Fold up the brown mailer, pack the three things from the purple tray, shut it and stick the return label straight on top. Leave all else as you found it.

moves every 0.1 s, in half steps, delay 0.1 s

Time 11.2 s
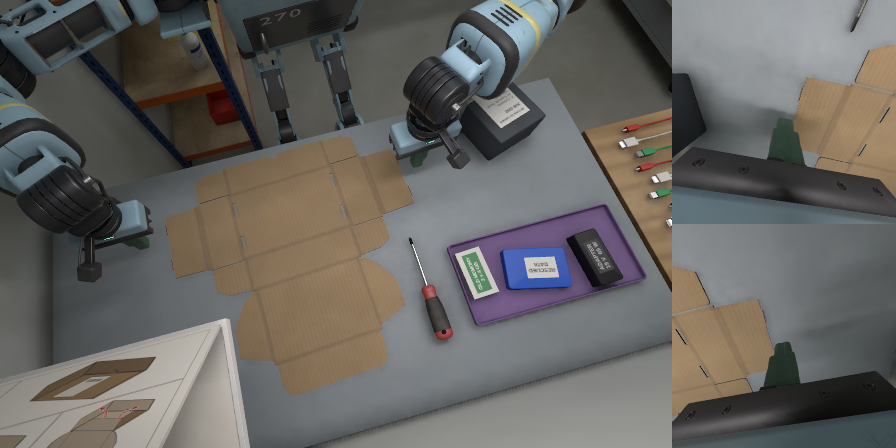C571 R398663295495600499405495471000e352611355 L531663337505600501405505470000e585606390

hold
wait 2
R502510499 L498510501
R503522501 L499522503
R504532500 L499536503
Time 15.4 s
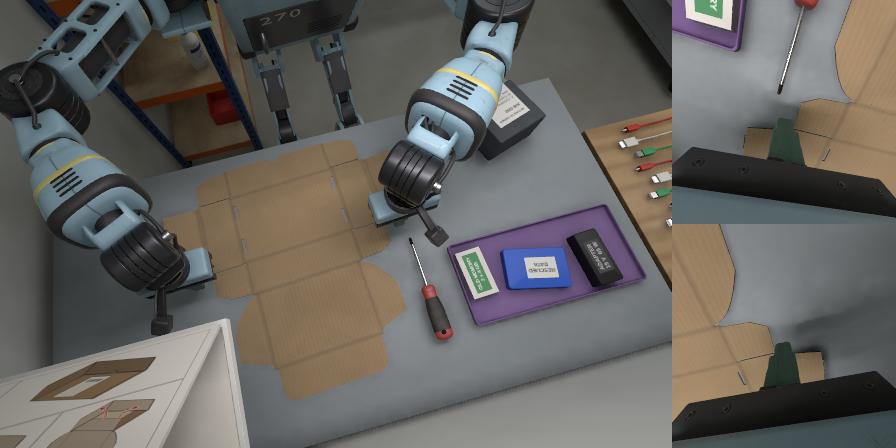C571 R425668276495600498405495470000e379612337 L521668307505600502405505470000e557612373

R504520495 L499520491
R506532494 L496530490500502500500
R506536494e508508497 L495536492
R505532497 L497532492
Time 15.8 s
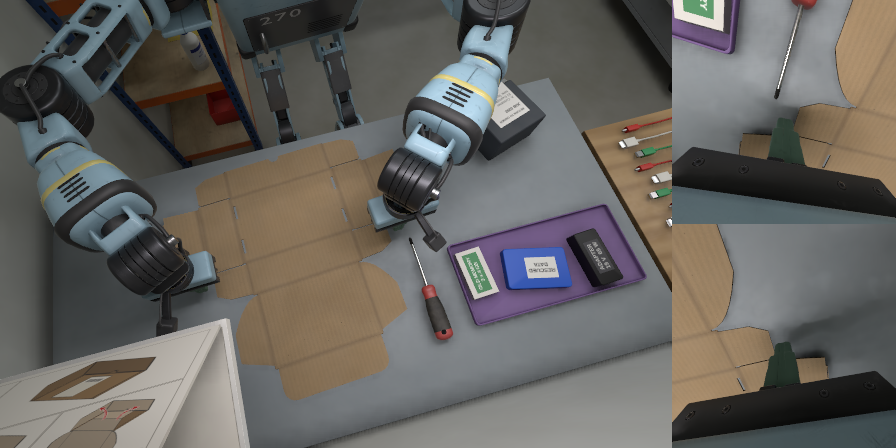C571 R426672275495600499405495470000e381613337 L520672306505600502405505470000e555613372

R504522500 L496524498
R512512504 L486512497
R520504506 L477506493
R519502504 L477504493
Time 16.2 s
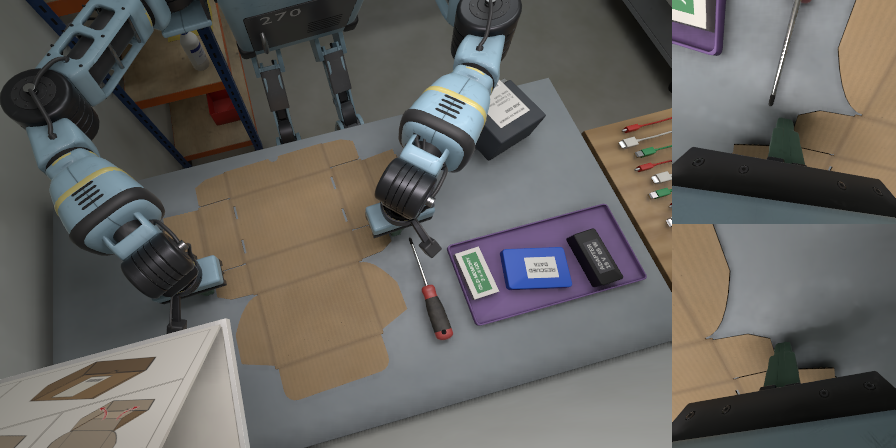C571 R427676275495600498405494471000e382614336 L520676305505600502405506470000e553616372

R511498502 L483500496
R514488503 L482490495
R515474505 L481476496
R520462506 L476462496
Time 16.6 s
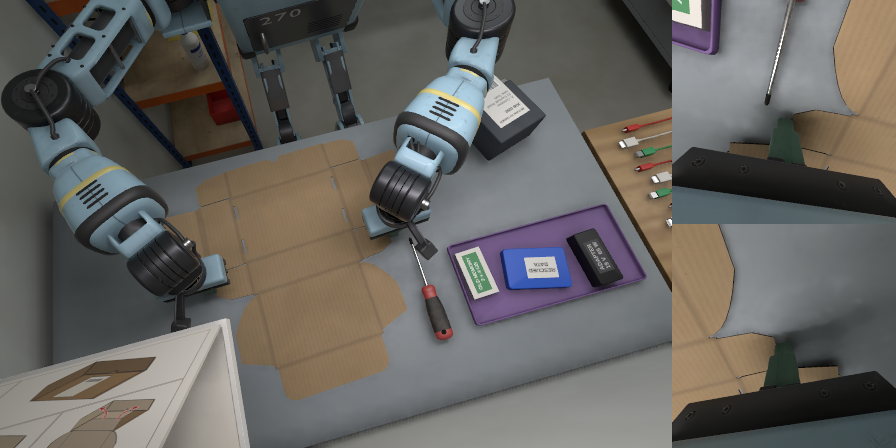C571 R428675275493600498405493471000e383614336 L519676304507600503405507470000e551616371

R526458507 L472458497
R529462508 L470464493
R529474508 L470474493
R514496503503498493500 L485494498498502508500
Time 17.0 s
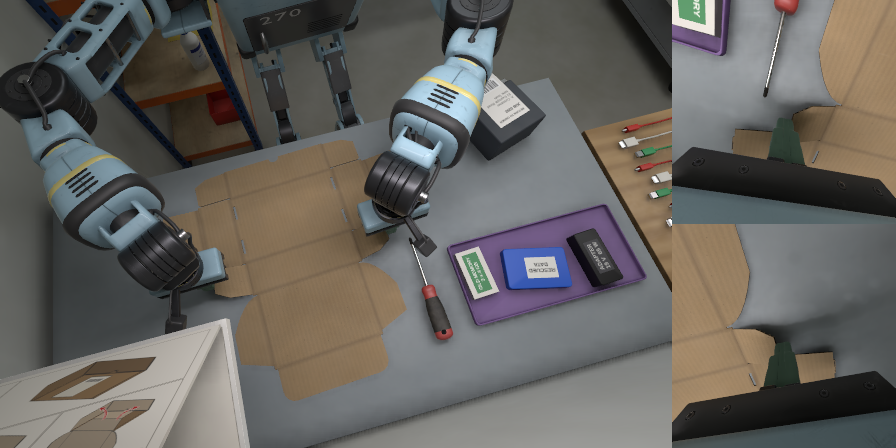C571 R431667276493600498405493471000e384610336 L516667303507600502405507470000e548612371

R493518497504500488500 L505518504496502512500
R479536492506500480500 L520534509494500520500
R473540491507500474500 L525538510493500526500e578524522
R477536493508500479500 L521536508492500521500e563522521
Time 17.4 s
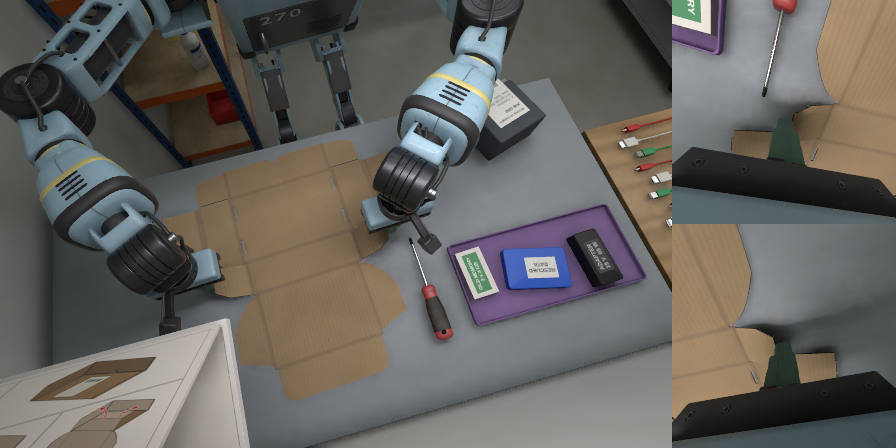C571 R429669276501600500404502471000e381612337 L517669304498600499405498470000e555614372

R486526497505500485500 L515528505495500515500
R496516498 L504516502
hold
hold
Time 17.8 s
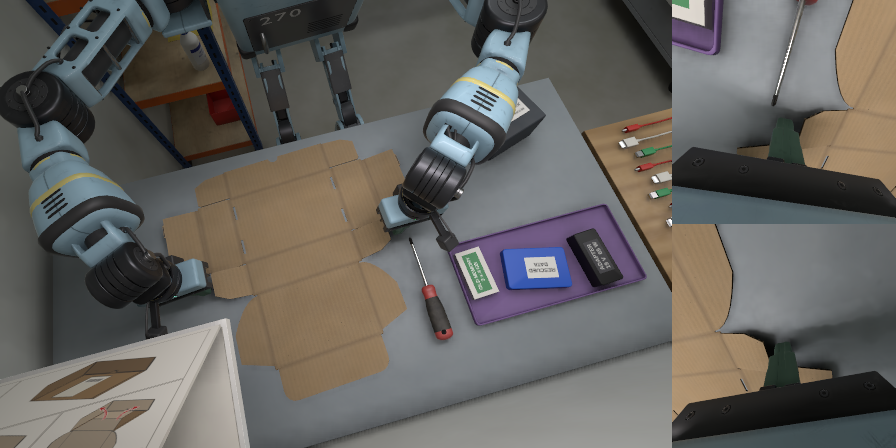C571 R426675275513599504405514471000e378617338 L521675305487599496405486470000e564618376

hold
R508504502501500497500 L492504495499500503500
R520506502501500494500 L482506490497500507500
R525498503504500488500 L476498489496500512500
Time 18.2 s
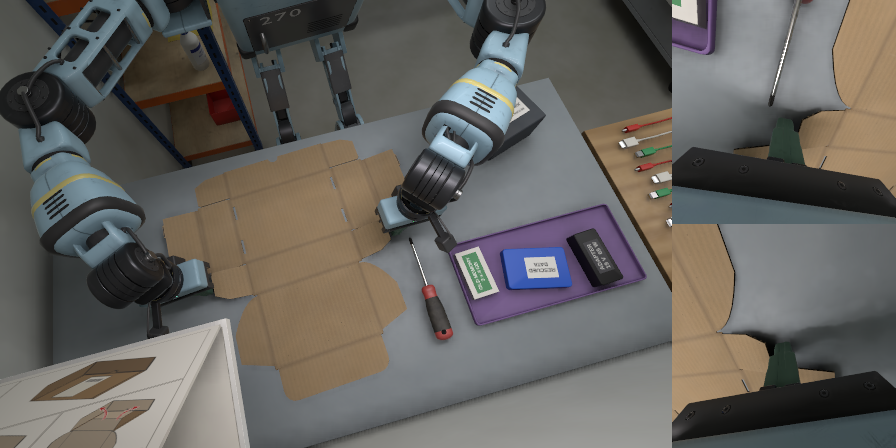C571 R428675275515599504406515471000e378617338 L519676304485599495406485471000e564618375

R525484505506500480500 L477486491497500514500
R529468508508500471500 L485484495500500500500
R537462510511500465500 L489488498504500483500
R549466514509500473500 L490492499507500477500
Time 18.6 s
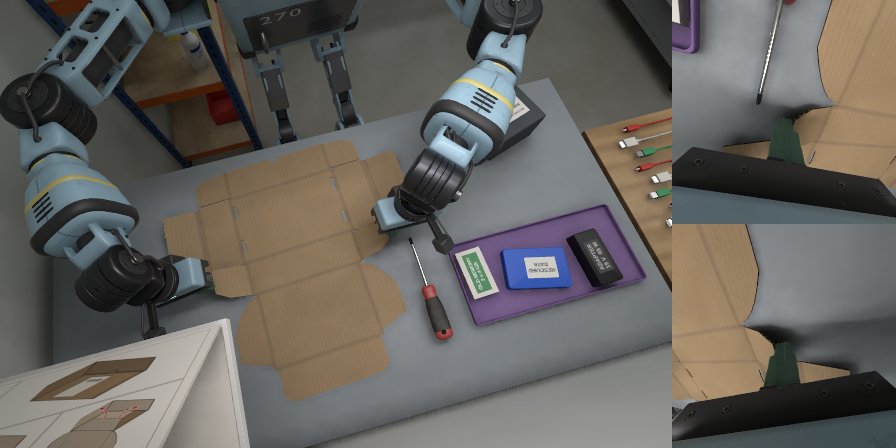C571 R433670276531595509410532472000e377618338 L516673303483598494406482470000e562619375

R558474517505500485500 L494494499508500476500
R571488521e518492491 L497494499505500485500
R574508524 L500496500501500494500
R565526520
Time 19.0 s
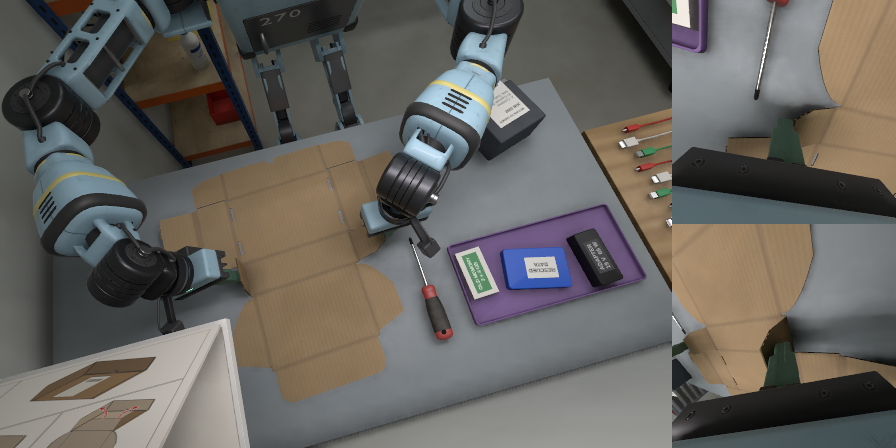C571 R446666280540591512413542473000e379618337 L515672303496600499405496470000e554616372

R550534515
R533536510
R518530505
R508516502 L497502499498500508500e513498506
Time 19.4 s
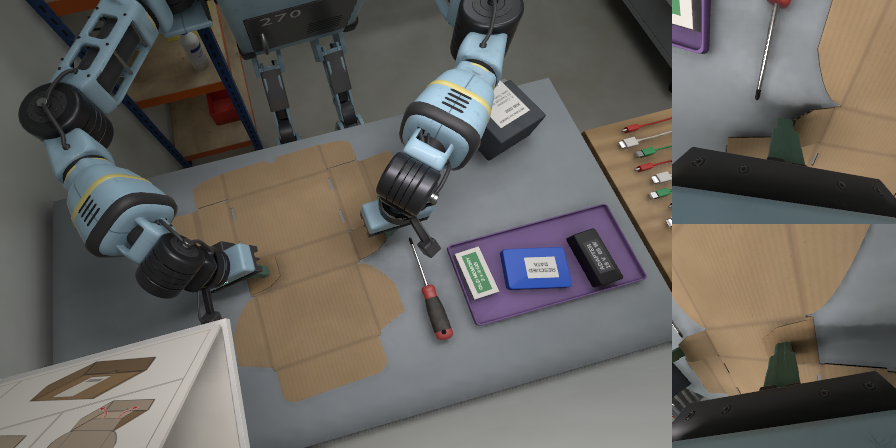C571 R456673283540591512413542473000e384621335 L515671303497600499405496470000e554616372

L494502499495500518500
L493502497491500530500
R504508502 L491498496488500541500
L482486495488500541500
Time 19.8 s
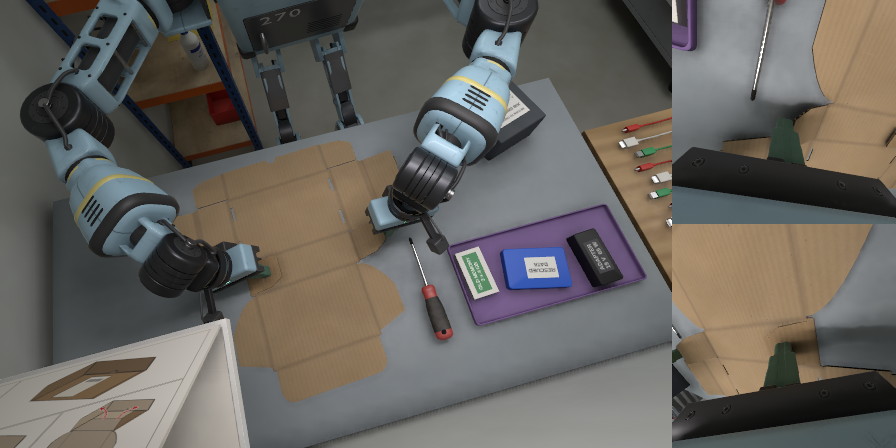C571 R456674283540591512413542473000e384621335 L514671303480598493407479471000e560617374

L470474491489500535500
L453474485494500520500
L440482481e458490482
L433498476e442492480
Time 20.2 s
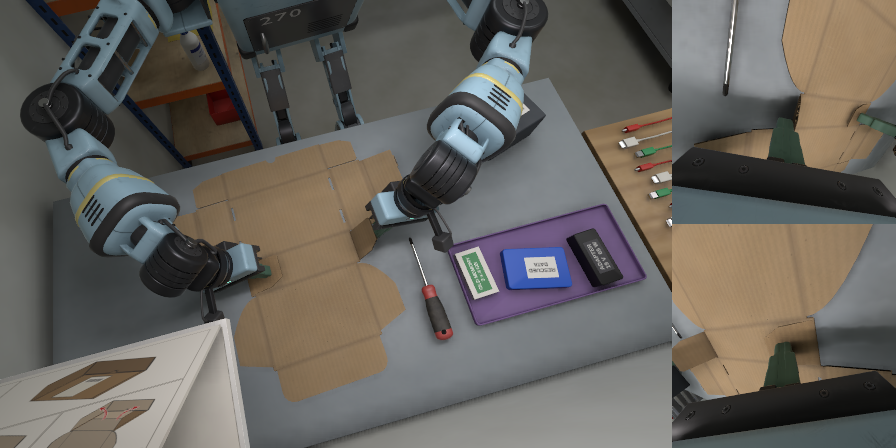C571 R456674283540591512413542473000e384621335 L506666300460591488414458473000e566621376

L434516478500500500500e440504481
L444530483
L458536486
L473536491
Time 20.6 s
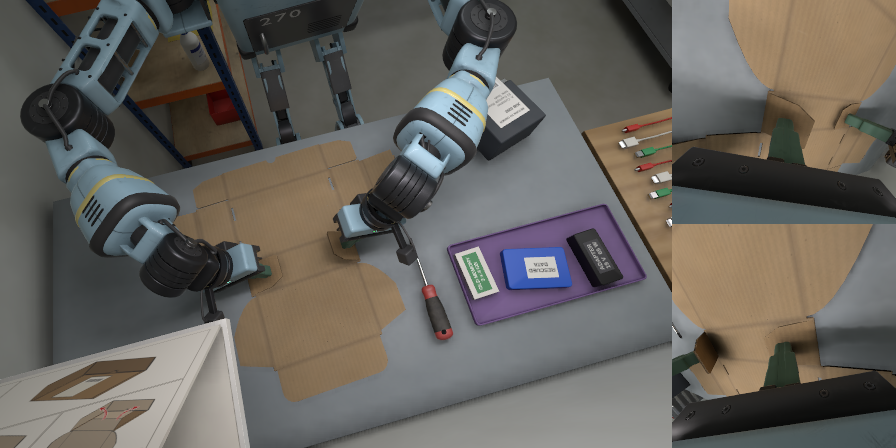C571 R456674283540591512413542473000e384621335 L493670296460591488413458473000e553621372

R500506500 L484524494
R497494499499500503500 L498500497501500497500
R492476498498500508500 L507476500501500494500
R480446494495500515500 L519446504503500486500
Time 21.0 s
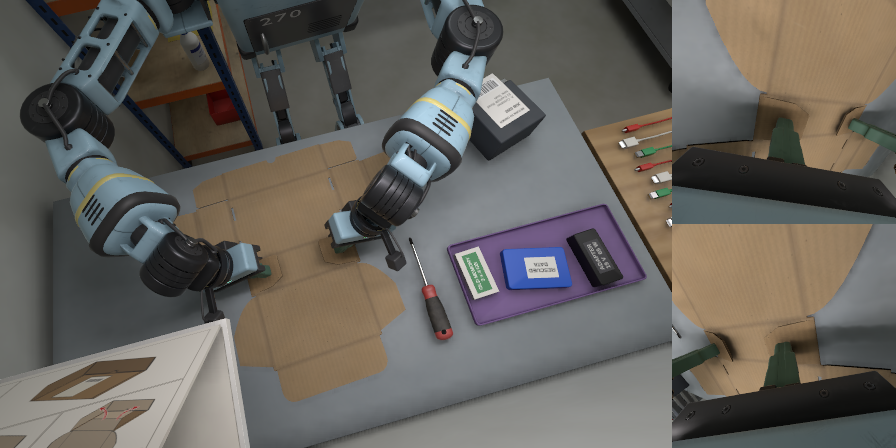C571 R456672283539591512413540473000e384621335 L491672295461591488413460472000e548624371

R469424492494498520500 L531426511507500477500
R450424496492500529500 L542426525509500470500e494434502
R435438506490500533500 L550438541510500467500e515438509
R435462532493500526500 L538460563507500474500e545456514
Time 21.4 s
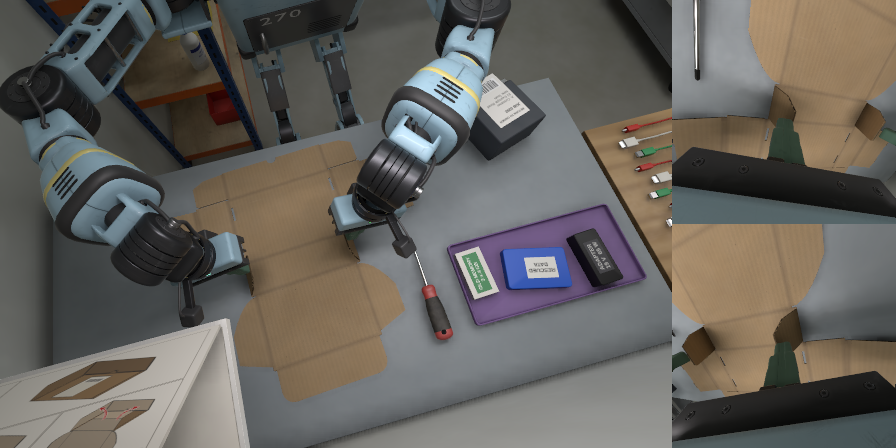C571 R447657282522597506407523471000e384612336 L498658299479597493407478471000e547613370

R439484560496500519500 L518484584506500484500e564472518
R438496573497500514500 L509496596506500487500e566480525
R439500575496500512500 L509500599506502487500e559482526
R438508578499500513500 L509508599507502488500e550488523
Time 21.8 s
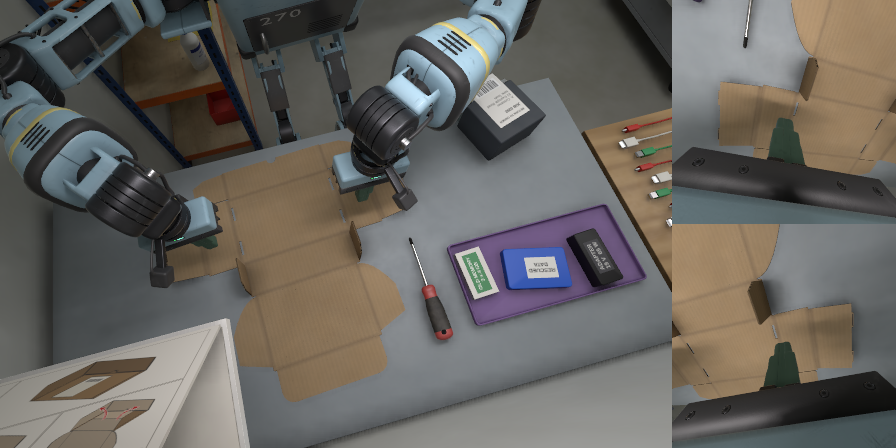C571 R433654295508600502405508471000e371607342 L503654318492600497405492470000e559605375

R438510578499500513500 L509512599505500490500e546488523
R440514576498500511500 L509514599505500490500e540490522
R439518575499498510500 L509518599505500490500e533494519
R447532565500498507500 L507532586505500492500e529504515
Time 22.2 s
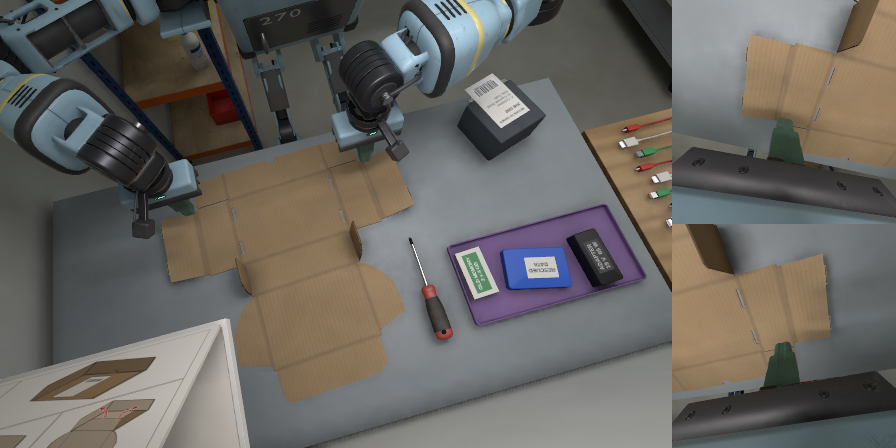C571 R419656312499600499404499471000e356608352 L505657339501600499405501470000e569602380

R458550553500500507500 L504550569504500495500e520512509
R474552533 L502552544e511518502
R488538515 L501538521502500499500e506522498
R496522505 L500522507e501516497
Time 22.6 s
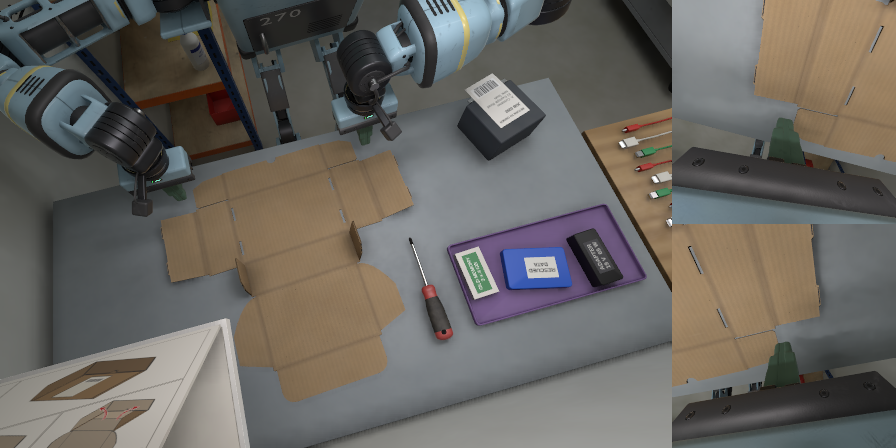C571 R411666321495600498405495470000e347612360 L506666352505600501405505470000e574604382

Le499506498
hold
hold
R497510499 L497510499
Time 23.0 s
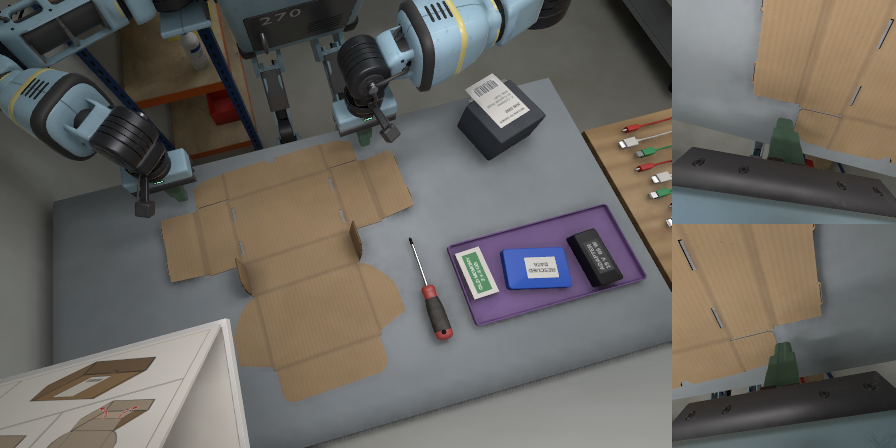C571 R411668322495600498405495470000e347613361 L506668352505600501405505470000e574606382

R496520498 L497522499
R494530499 L496532500
R497536499 L494536499
R500532500 L496532498
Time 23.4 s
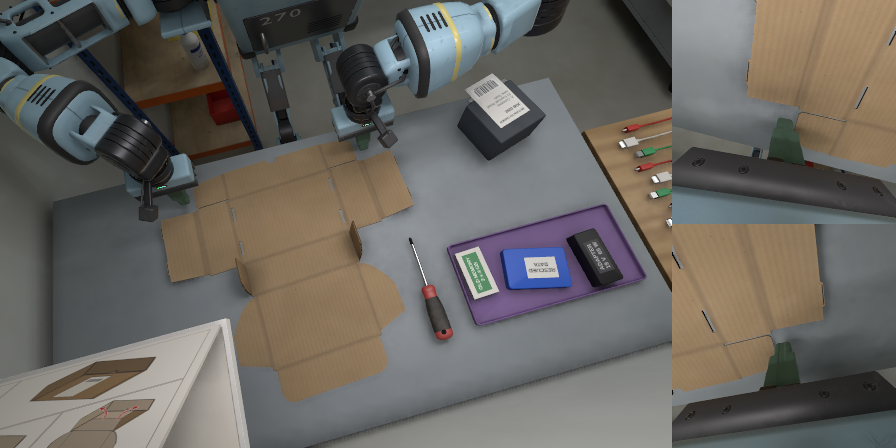C571 R410673321495600499405495470000e346614361 L505673352505600501405505470000e573608381

R503524501 L496522498
R512512504 L486512497
R521504508 L478504495
R518502505 L480502494
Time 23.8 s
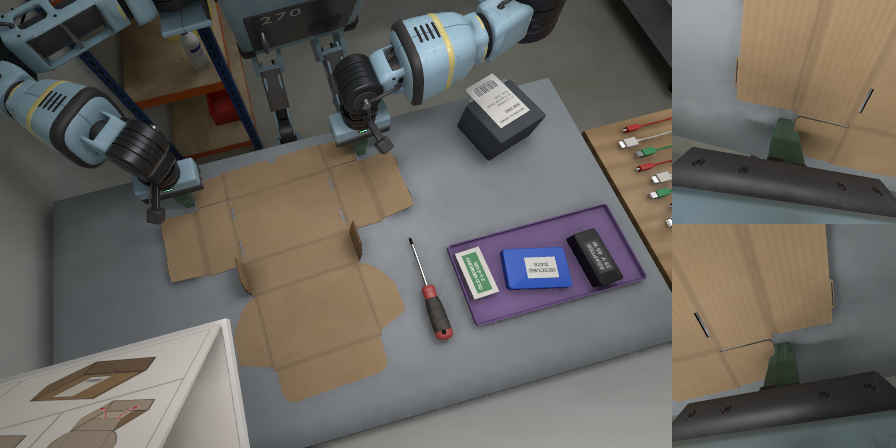C571 R412676322494600498405494471000e347615360 L503676352505600501405505470000e572611380

R511498502 L488496496
R511486502 L488486496
R512474504 L485474495
R519464507e504484495 L482464495e492474498
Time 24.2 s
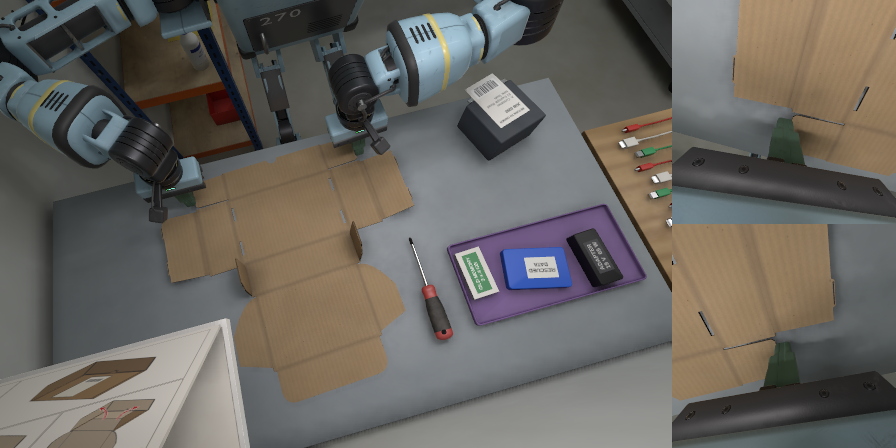C571 R412674322493600498405493471000e348615359 L503675351507600502405507470000e570610379

R524460508e508478495 L477458493
R526464507 L474462493
R523474507 L474472493
R508496502502498492500 L489494498498500508500
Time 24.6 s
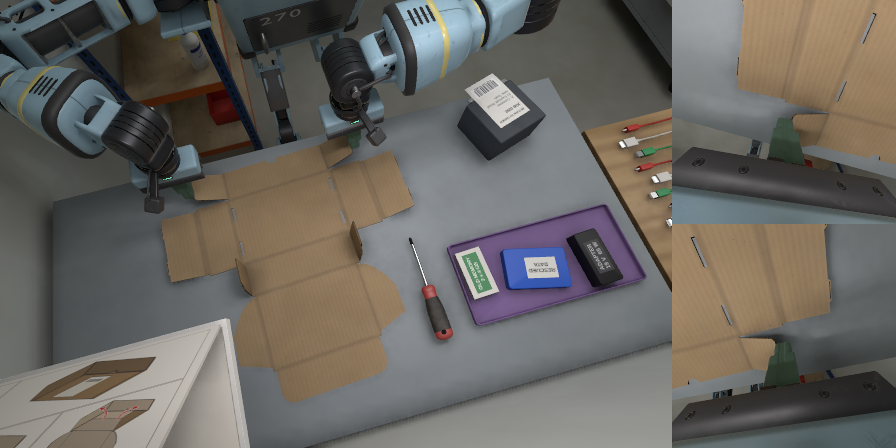C571 R415666323493600498405493471000e349611358 L500666350507600502405507470000e568605379

R492516498504498488500 L507516503496500512500
R479532492506500480500 L523532507494500520500
R470538491507500474500 L530538509493500526500
R476534492506500480500 L524536508494500520500
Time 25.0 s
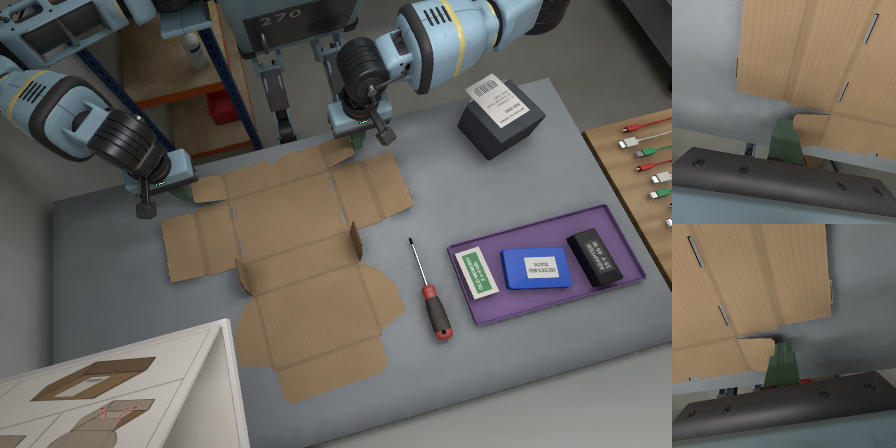C571 R412670322504600501405505470000e346613362 L503670351496600498405495470000e574608382

R488528496505500485500 L512528504497500514500
R494516499 L504516502
L500504500499500503500
L500500500
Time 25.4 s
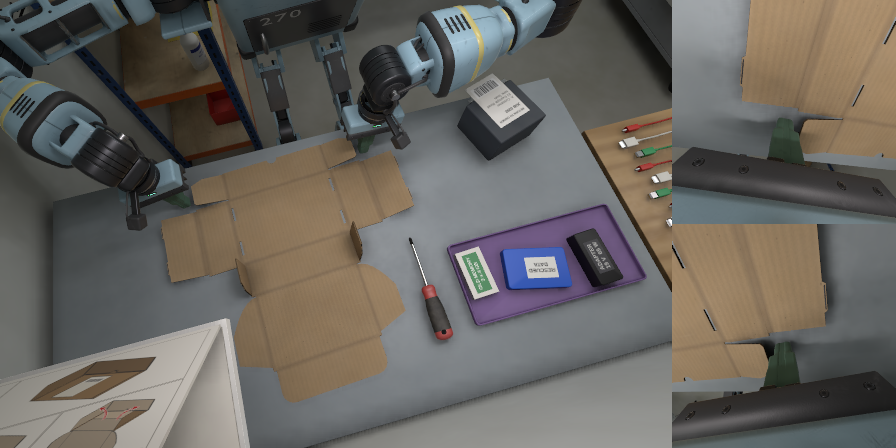C571 R410675321513599504406514470000e342617367 L505675352487599496406486470000e582614387

hold
hold
hold
R511504502501500497500 L490504495498500501500
R522506505501502494500 L480506491499500506500
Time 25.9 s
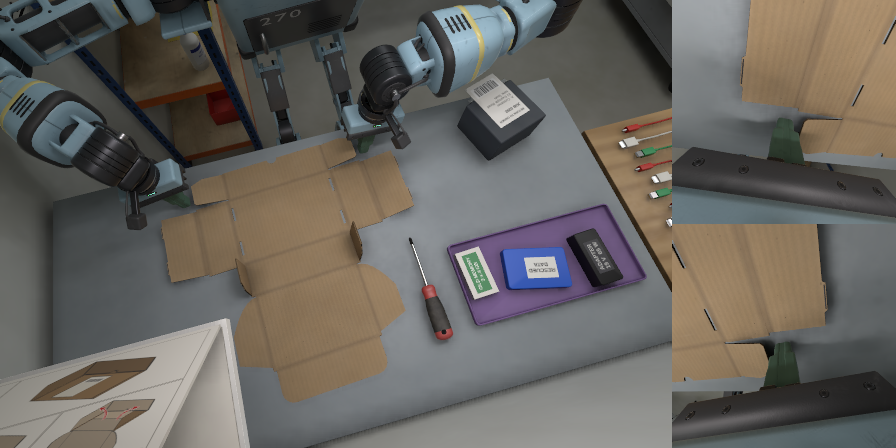C571 R410675321513599504406514470000e342617367 L505675352486599496406486470000e583614387

R526498507504502488500 L475496490496500512500
R526484507507500481500 L476486492495500515500
R529470508508500471500 L482484495498500501500
R538464511511500465500 L486488497505500485500
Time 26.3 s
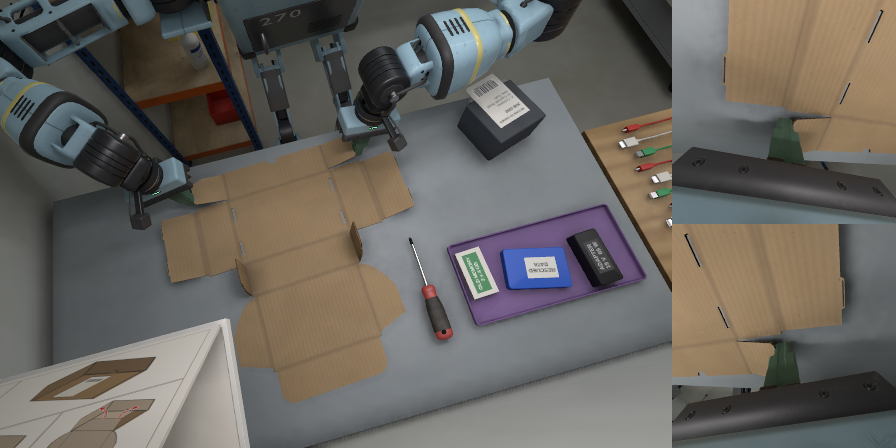C571 R414674322521597507407523471000e342617367 L501674350480598494407479470000e582616387

R550468515509500473500 L489492498508500476500e452468469
R558474517505500485500 L494494499508500476500e455468474
R568486521 L499494498505500485500
R573506522501500497500 L500496500
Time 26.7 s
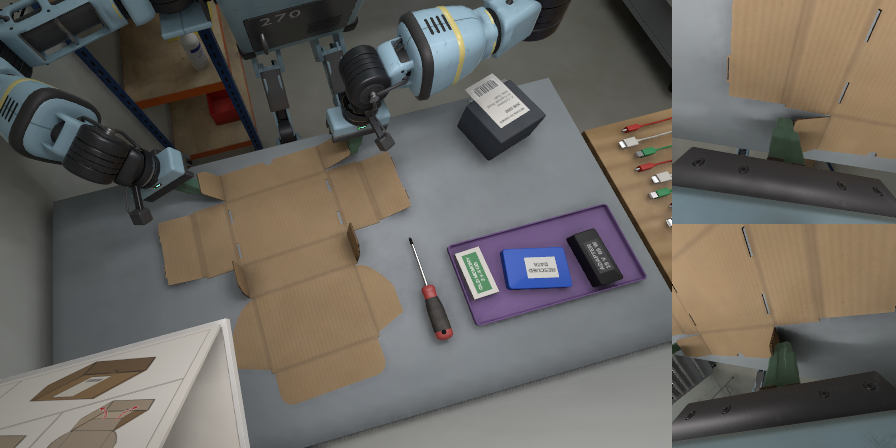C571 R424666325539591512413541473000e342616367 L499672350494600499405494470000e574610381

R565526520
R548536516e522498472
R531534511e517502482
R518526505e511508488
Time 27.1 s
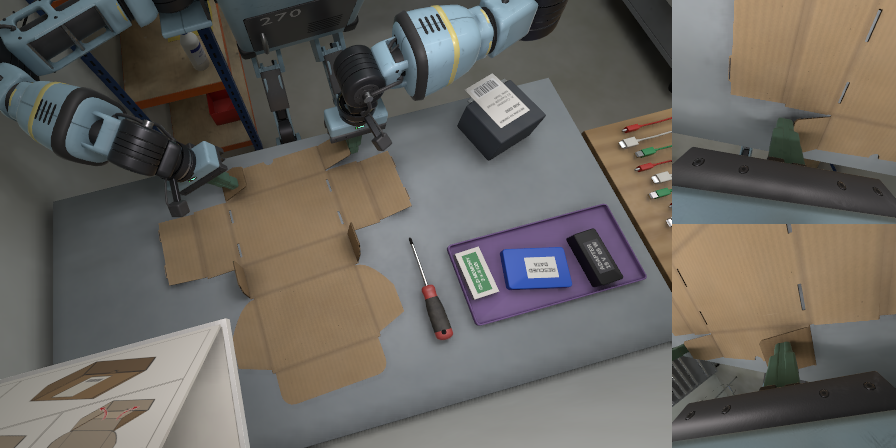C571 R438671330540591513413542473000e348616359 L499671350496600499405496470000e573610380

R508516502e507504493 L499500498495500508500
Re501498497 L496504498495500518500
L493500497491500530500e549528528
L491496496487500539500
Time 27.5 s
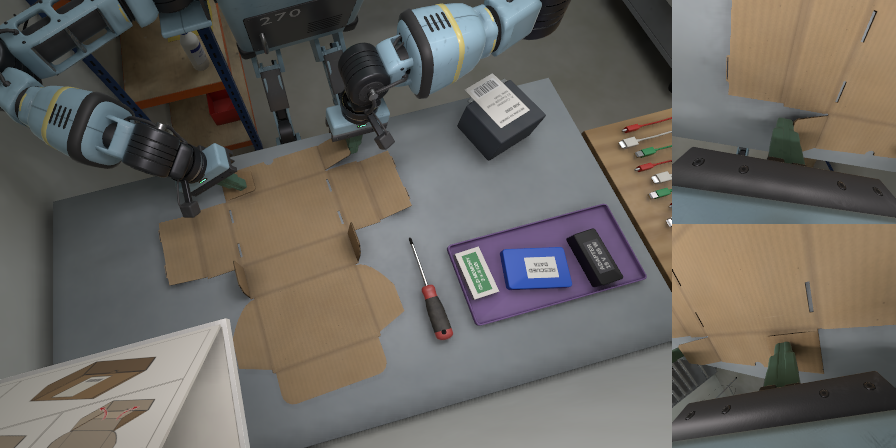C571 R440674331540591512413542473000e349616358 L499671350490599497405490470000e576611382

Re500506500 L481484493488500541500
L471476492489500535500
L453472485492500521500
L440480481e459492469
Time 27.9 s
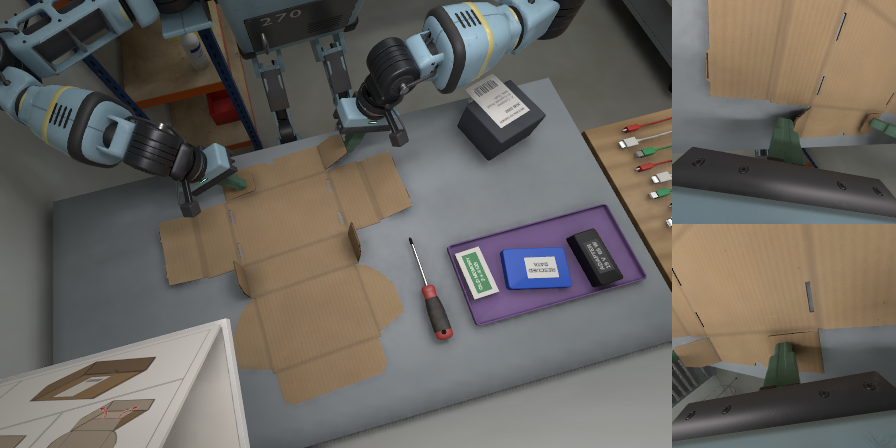C571 R440674331540591512413542473000e349616358 L495668349463592488412461472000e586618389

L434498478501500502500e446492461
L434514478
L443532482
L457538485
